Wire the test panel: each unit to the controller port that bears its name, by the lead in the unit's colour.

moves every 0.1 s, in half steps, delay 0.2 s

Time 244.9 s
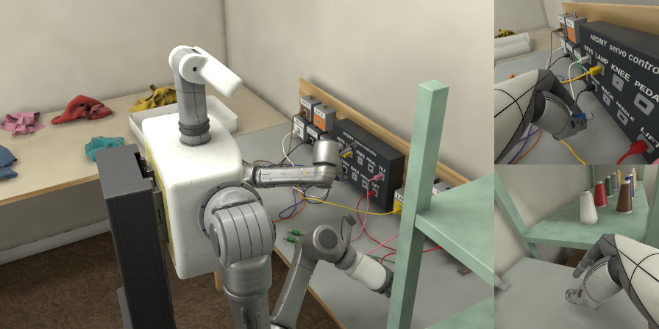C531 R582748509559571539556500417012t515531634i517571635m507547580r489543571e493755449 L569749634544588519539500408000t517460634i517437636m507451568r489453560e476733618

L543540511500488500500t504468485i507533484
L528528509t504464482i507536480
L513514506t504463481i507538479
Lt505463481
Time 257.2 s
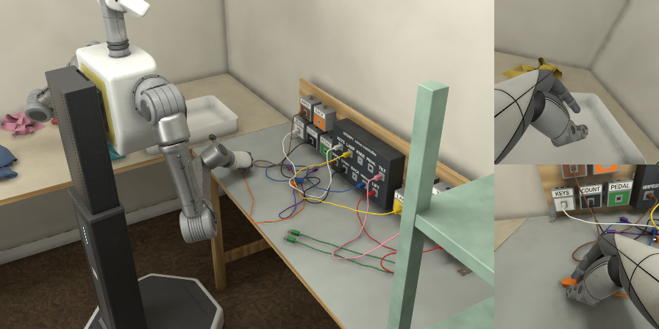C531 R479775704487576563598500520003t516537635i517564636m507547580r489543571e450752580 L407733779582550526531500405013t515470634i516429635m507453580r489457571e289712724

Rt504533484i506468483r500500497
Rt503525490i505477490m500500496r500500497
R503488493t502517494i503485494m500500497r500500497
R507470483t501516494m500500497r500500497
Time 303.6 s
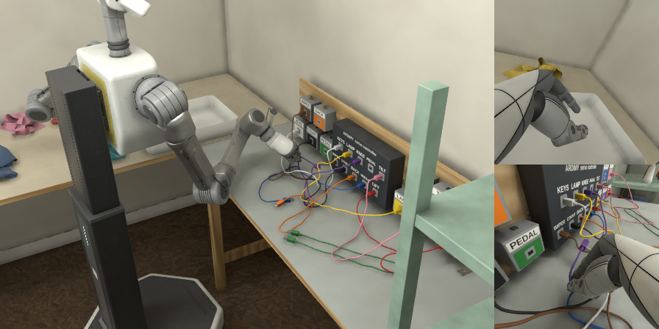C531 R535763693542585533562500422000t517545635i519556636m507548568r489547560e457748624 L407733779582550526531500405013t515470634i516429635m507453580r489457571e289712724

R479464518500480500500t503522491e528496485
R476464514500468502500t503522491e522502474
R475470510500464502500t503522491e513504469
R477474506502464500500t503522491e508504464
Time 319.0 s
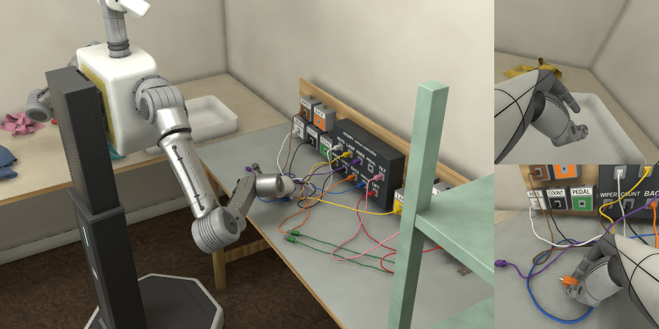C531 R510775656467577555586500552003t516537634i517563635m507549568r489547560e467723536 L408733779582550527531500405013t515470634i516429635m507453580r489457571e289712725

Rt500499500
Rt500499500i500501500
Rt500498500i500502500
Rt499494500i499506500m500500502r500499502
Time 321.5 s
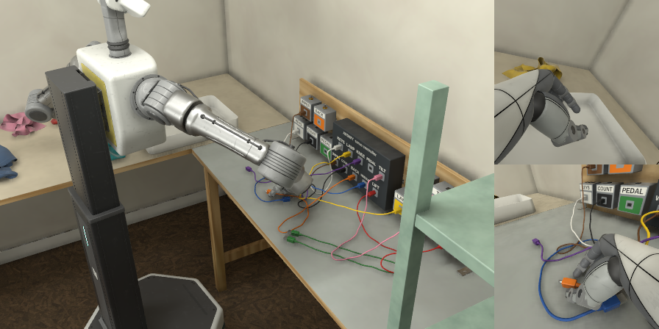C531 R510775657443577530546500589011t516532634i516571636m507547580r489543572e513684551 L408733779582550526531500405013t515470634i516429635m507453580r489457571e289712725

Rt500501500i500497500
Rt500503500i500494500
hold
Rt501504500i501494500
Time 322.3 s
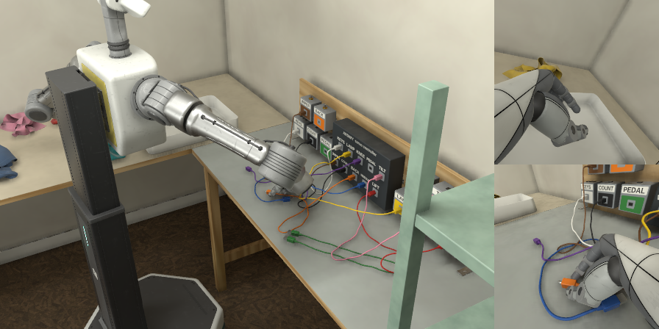C531 R510775657443577529545500589003t516536634i517563636m507547580r489543572e513684552 L408733779582550527531500405013t515470634i516429635m507453580r489457571e289712724

Rt504532486i506469484m500500496r500500497
Rt505538481i508465480r500500497
R500492500t504532486i506471485m500500497r500500497
R510474498t502523491i504478490m500500497r500500497
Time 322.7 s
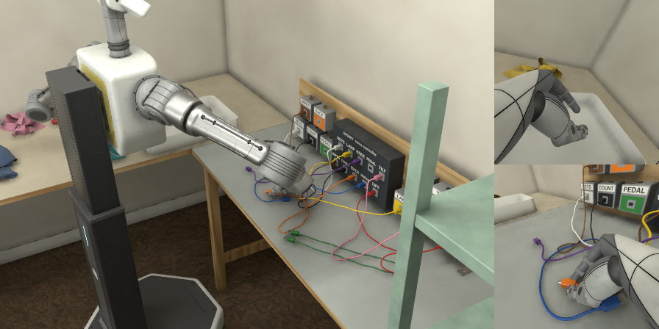C531 R510775657443577529545500589000t516537634i517561635m507547577r489543569e513684552 L408733779582550527531500405013t515470634i516429635m507453580r489457571e289712724

R516460497500502498500t501516495i503484494m500500497r500500497
R516462499500510498500t501516494m500500497r500500497
R513468504500516500500t501516494m500500497r500501497e517446507
R506468509500516502500t502517494m500500497r500501497e496484489
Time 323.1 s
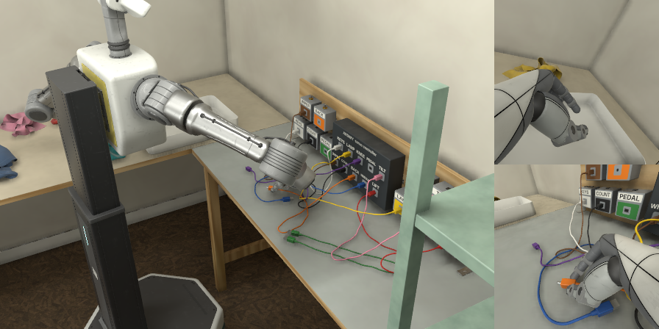C531 R513769656444577531548500588001t516537634i518562636m507547573r489543565e514678551 L408733779582550527531500405013t515470634i516429635m507453580r489457571e289712724

R500464514500518502500t502518493i503482492m500500497r500501497e457546455
R500464514500526500500t502518493m500500497r500501498e430590439
R507464515502534498500t503522492i503478490m500501498
R508464521502538500500t503525490i502475488r500502499
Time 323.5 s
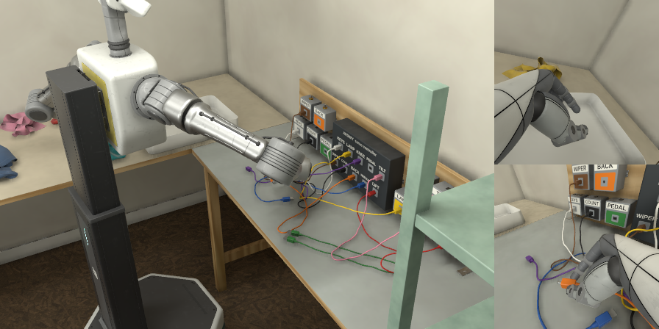C531 R515761660448577538560501580001t516537633i520561635m507547569r489545561e507683544 L408733779582550526531500405013t515470634i516429635m507453580r489457571e289712724

R506464525502540500500t504529488i505472486m500501499
R505468528502542498500t504533485i506469483
R505470528500542498500t505536483i507466481
R503472528500540500500t505536483
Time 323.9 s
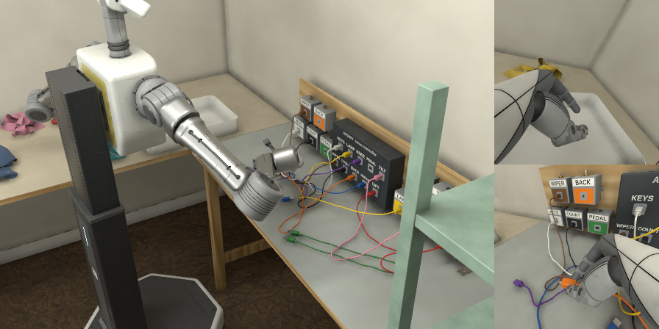C531 R517754665462577551580500560001t516537633i517561635m507548568r489547560e493705540 L408733779582550526531500405013t515470634i516429635m507453580r489457571e289712725

R503474530500540500500t505535483
R503476530500540500500t505535483
R503478530500540500500t505535483
R503478530500540498500t505535483
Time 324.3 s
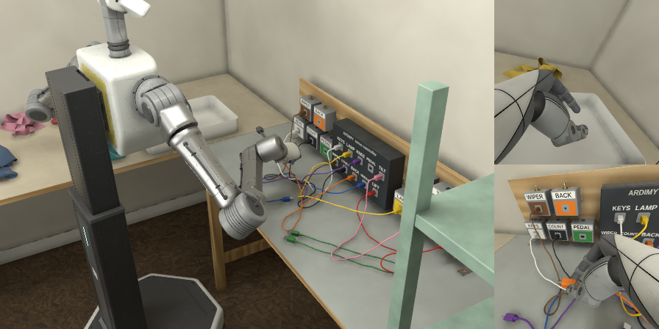C531 R518748672478577560594500535001t517538633i518561635m507548568r489547560e483723548 L408733779582550527531500405013t515470634i516429635m507453580r489457571e289712725

R503480530500540498500t505535483
R503480530500540500500t505535483e481554587
R506482532498540500500t505535483e486546592
R508484531498540500500t505535483e487540598
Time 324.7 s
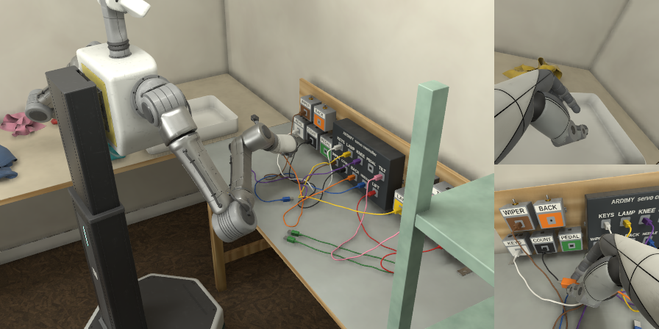C531 R520744679496577564600500506001t517538633i518561635m507548568r489547560e478736564 L408733779582550527531500405013t515470634i516429635m507453580r489457571e289712725

R508484531498540500500t505535483e487536600
R508484531498540500500t505535483e491528601
R510484531498540500500t505535483e494520603
R511486530498540500500t505535483e496514602
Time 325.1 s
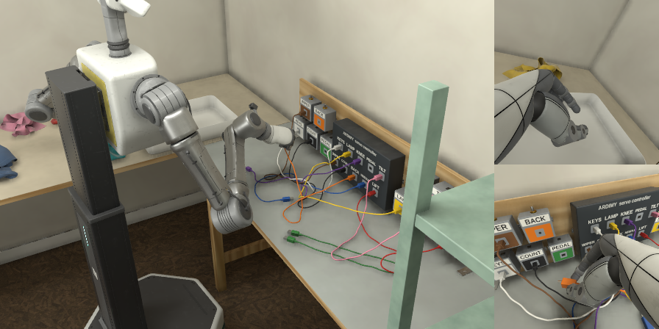C531 R523740686515577562597500477001t517538633i518561635m507548568r489547560e475743584 L408733779582550527531500405013t515470634i516429635m507453580r489457571e289712724

R513488530498538502500t505535483e495508600
R516488532498538502500t505535483e497500598
R516486532498540500500t505535483e499492598
R518486531498540500500t505535483e500486593
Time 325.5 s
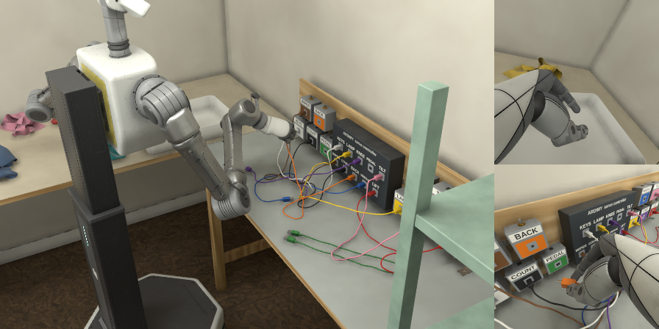C531 R527737693532577555587500450001t517538633i518561635m507548568r489547560e475745605 L407733779582550527531500405013t515470634i516429635m507453580r489457571e289712724

R522488531498540500500t505535483e502482591
R524488530500538500500t504532485i506468483e503478589
R525488528500538500500t504529487i506471486e505474584
R529490527500540500500t503525489i504475488e499470586
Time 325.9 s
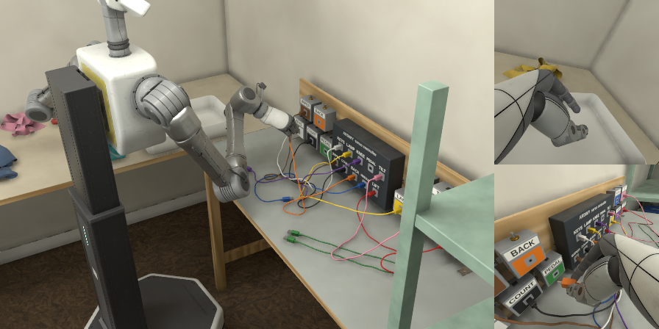C531 R532734699546577543569500427001t517538633i518561635m507548568r489547560e475742625 L407733779582550527531500405013t515470634i516429635m507453580r489457571e289712724

R532492529500538500500t502519493i503480492m500501499r500500499e487468590
R534494531500534500500t502517494i503482493e488466581
R535498528500526500500t503521492i504478491
R536502522500516500500t503525490i505474488m500500501e519466537
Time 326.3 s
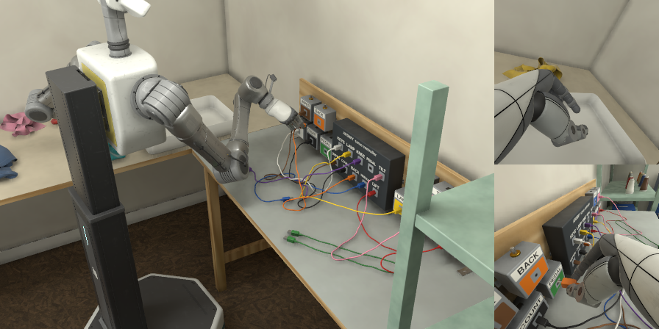C531 R540733706556578529546500411002t517538633i517562635m507549567r489547560e473735643 L407733779582550527531500405013t515470634i516429635m507453580r489457571e289712724

R533504514t503528487i505471485r500500501e529474513
R519502505t504532485i506467482e523486502
R506498499t505535483i507465480
Rt504532485i506468482
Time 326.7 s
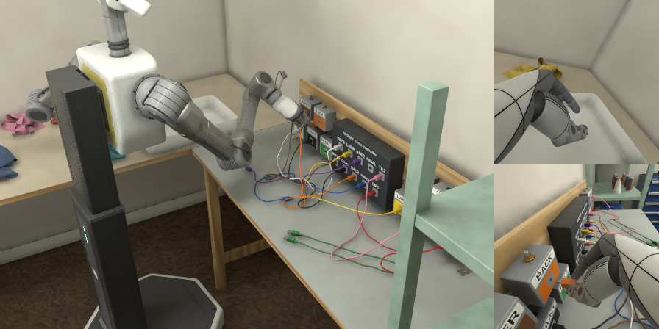C531 R547734710558578524539500408001t517538633i518562635m507549568r489547560e478729648 L408733779582550527531500405013t515470634i516429635m507453580r489457571e289712724

Rt503524490i505475488m500500499r500500499
Rt502516494i503483493
Rt502515495i503484494
R501500496t502516495
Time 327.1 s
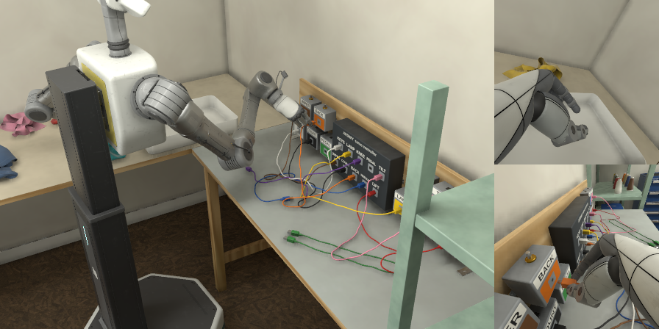C531 R546733710558578525539500408002t516538633i517562635m507549567r489547560e478729647 L407733779582550526531500405013t515470634i516429635m507453580r489457571e289712724

Rt502516495
hold
R499498496
hold
hold
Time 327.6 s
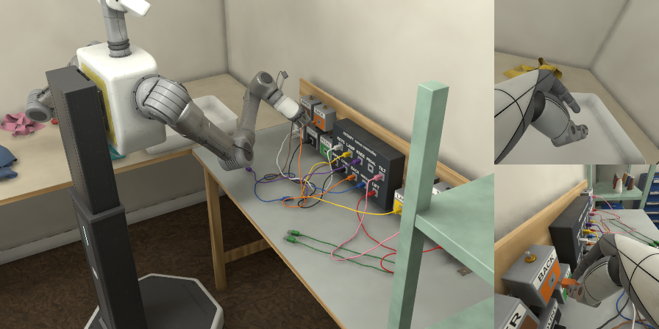C531 R547734709558578525540500408002t516537634i518562635m507549567r489547559e478730647 L407733779582550526531500405013t515470634i516429635m507453580r489457571e289712724

R506498501494504501500
R511498504488508500500e499480531
R511498504492506499500
R509498503
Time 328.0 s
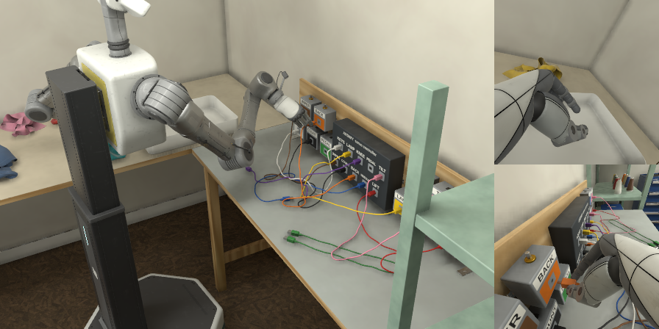C531 R548734709558579521538497407002t516537634i518562635m507549567r489547559e478728650 L407733779582550527531500405013t515470634i516429635m507453580r489457571e289712724

R506498499
R504498499e511492502
R504498501e513490502
R506498501e513490502
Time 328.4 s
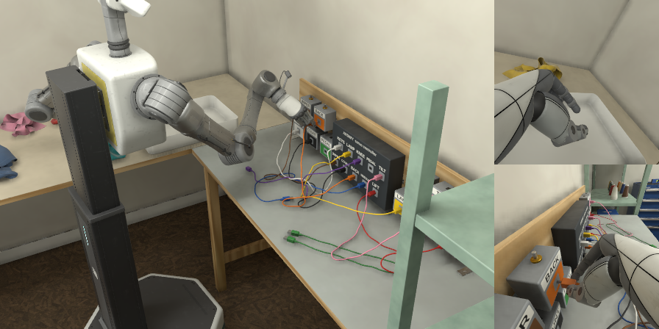C531 R549734710559579518536495407002t516537634i518562635m507549567r489547559e479726651 L407733779582550527531500405013t515470634i516429635m507453580r489457571e289712724

R506498499t503520493i503480492m500500501r500500501
Rt504524490i504476489
Rt504527488i505473487
Rt505530486i506470484
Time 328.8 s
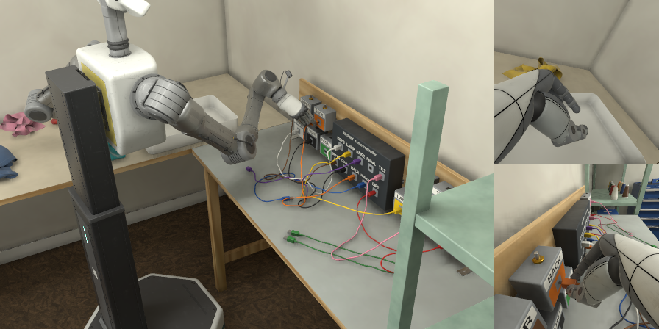C531 R550734711559579518536495407002t516538634i518562635m507549567r489547560e481725651 L407733779582550526531500405013t515470634i516429635m507453580r489457571e289712724

Rt506535483i508464480
R506502501t506535482
R509502505t506536482e511490506
R507502505t505535482i508464479e513490504
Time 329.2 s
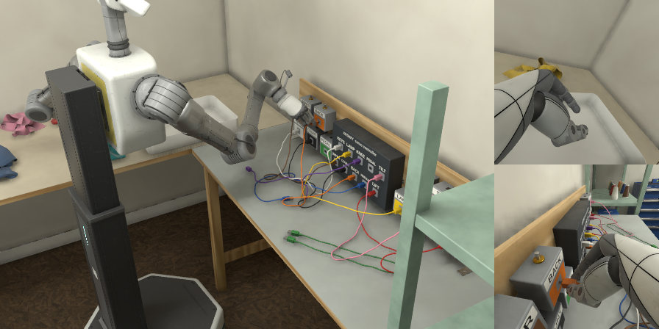C531 R550734711559579518536495407001t517538633i517562635m507549568r489547560e481725651 L407733779582550526531500405013t515470634i516429635m507453580r489457571e289712724

R509502505t505535483e511490504
Rt505535483
R511502502t505535482
R513502502t505535482
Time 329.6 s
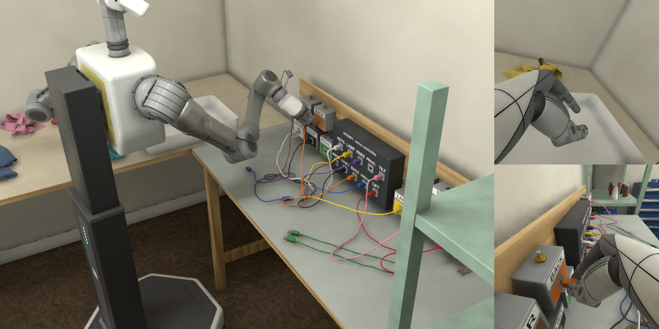C531 R551734712559579518536494407000t517539633i517562635m507549568r489547560e482724651 L407733779582550527531500405013t515470634i516429635m507453580r489457571e289712724

R515500505t505535483
Rt505535483
Rt504535483i508463479
R504500499t504535483
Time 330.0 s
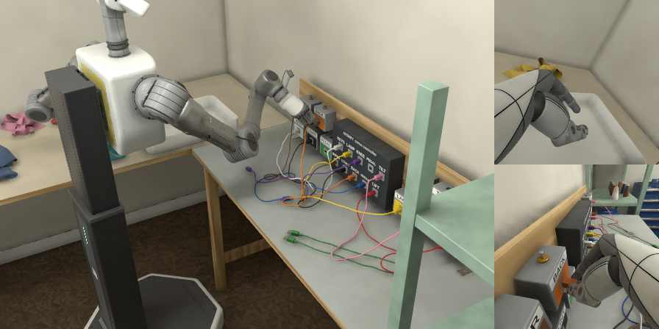C531 R552734712559579518536495407000t517539633i517562635m507549568r489547560e483723651 L407733779582550527531500405013t515470634i516429635m507453580r489457571e289712724

R497498494t504535483
R497498494t504535483e491506504
R497498494t504535482
Rt504532485i507466482
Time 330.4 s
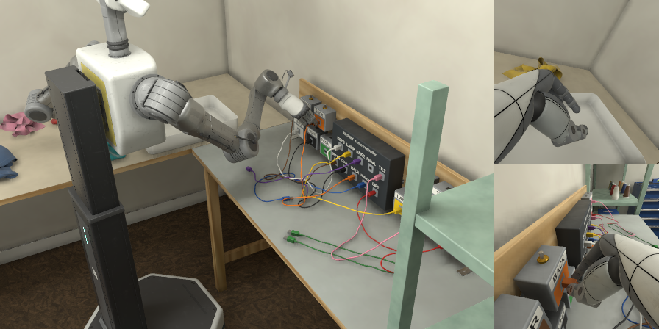C531 R552734712559579518536495407001t517539633i517562635m507549568r489547560e482724651 L408733779582550526531500405013t515470634i516429635m507453580r489457571e289712724

Rt504531486i507468483
R497498496500502500500t503523491i505475489
Rt501508497i502491497
R500498498t500500499i500501500
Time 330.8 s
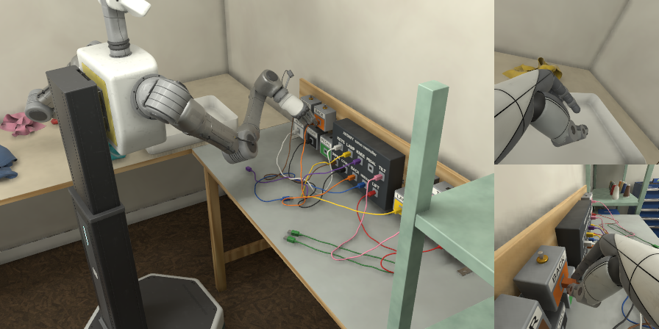C531 R552734712559579518536495407001t517538633i517562635m507549568r489547560e481725651 L408733779582550527531500405013t515470634i516429635m507453580r489457571e289712724

Rt500499500
hold
Ri500500499
R495494497t500498500i500502500
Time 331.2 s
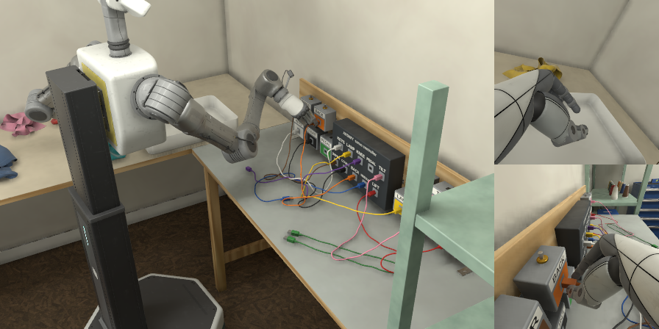C531 R552734712559579518535495407005t516536633i517564636m507549568r489547560e481724652 L407733779582550526531500405013t515470634i516429635m507453580r489457571e289712724

R478480490t499494500i499507500m500499503r500499503e471512509
R460464479500496500500i499507500r500499506e445526512
R446466471500484500500t499497501i499504500m500498507r500499506e449540487
R444472469502472500500m499499504r500499506e470546457
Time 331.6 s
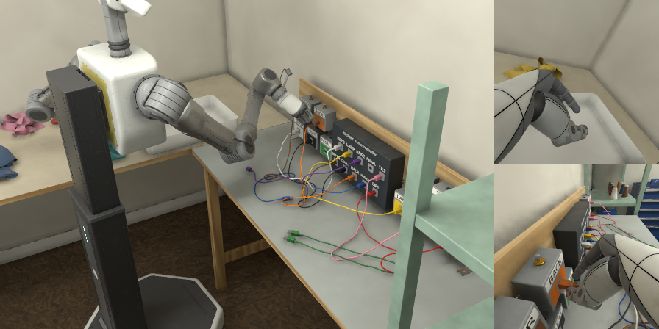C531 R547730710558579519537495407012t515531633i517570635m507548570r489546563e476727653 L408733779582550526531500405013t515470634i516429635m507453580r489457571e289712724

R446484469502464498500m499498505r500498505e489544439
R448492471500462500500i500499500m500499504e500538431
R451498474500462500500r500499502e498534433
R451500476500462500500m500500503e491532439
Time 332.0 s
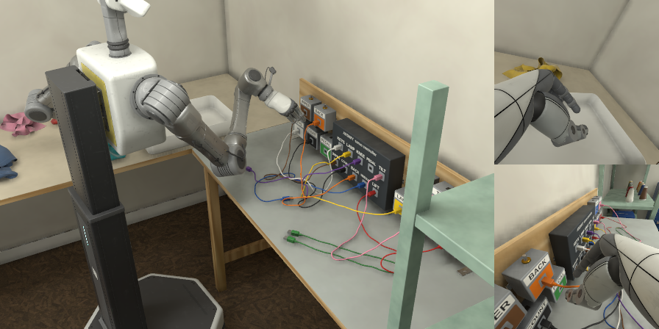C531 R535726705552578533558496419012t515531634i516572636m507546576r489544570e472737641 L407733779582550526531500405013t515470634i516429635m507453580r489457571e289712724

R451502476500462500500m500501502e485532440
R453504478502462502500e485528438
R456508479502462502500m500501501e487524435
R458510479502462502500e489522435
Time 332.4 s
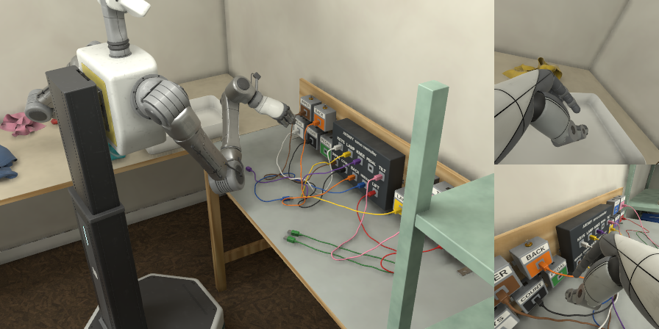C531 R524727701541578547578496438012t515531634i516571636m507546579r489543571e469743627 L407733779582550526531500405013t515470634i516429635m507453580r489457571e289712724

R458514481502462502500e488520433
R458516483502462500500e490516433
R458518483500462500500e491512428
R460520483500462502500e489510429
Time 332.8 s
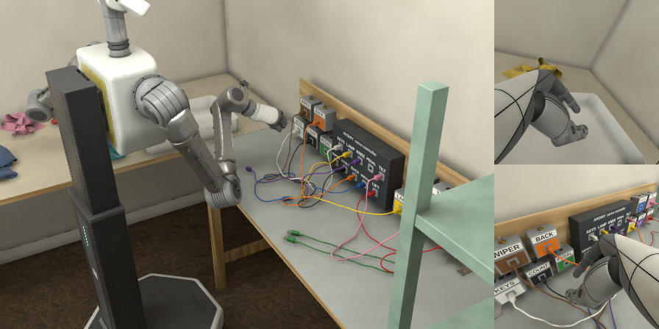C531 R515730698526578557593497462012t515531634i516571636m507547579r489543571e467748612 L407733779582550526531500405013t515470634i516429635m507453580r489457571e289712724

R463522486502462502500e480512432
R463526486502462502500
R465530486502462502500
R465534486502462502500
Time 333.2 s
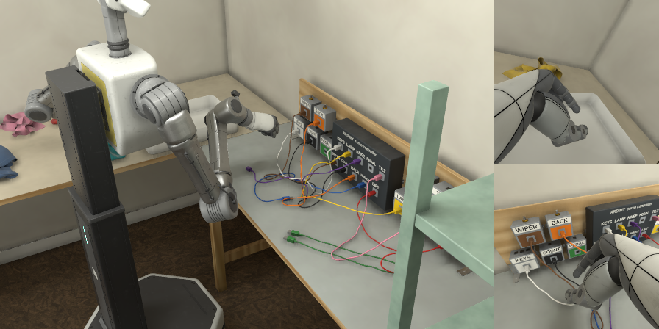C531 R506735696508578562599498490012t515531634i516571636m507547580r489543571e464750598 L407733779582550526531500405013t515470634i516429635m507453580r489457571e289712724

R467538487502462502500
R468542489500462502500
R470548489500462502500
R472552489502462502500e519472426
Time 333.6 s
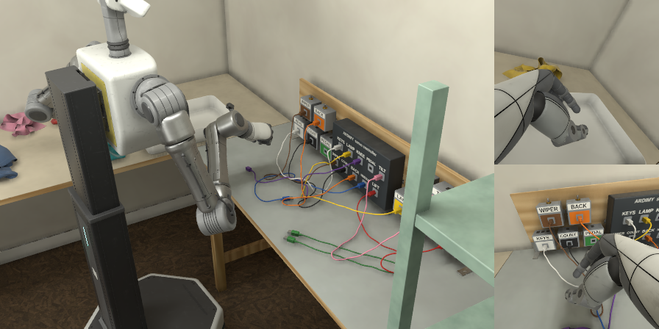C531 R498743694490578562598499518012t515531634i516571636m507547580r489543571e464748582 L407733779582550526531500405013t515470634i516429635m507453580r489457571e289712725

R474558490503462504500
R478562492501464504500
R485556495500472502500
R491546495500482500500
